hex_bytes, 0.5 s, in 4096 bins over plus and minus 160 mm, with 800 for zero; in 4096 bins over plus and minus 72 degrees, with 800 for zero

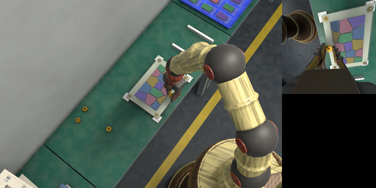R 101 1449 602, -1 100 -2, -70 0 72, 24. Base. Camera 1520, -3 92 39, 100 3 0

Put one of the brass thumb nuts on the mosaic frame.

2D8851849807800361D92800800800
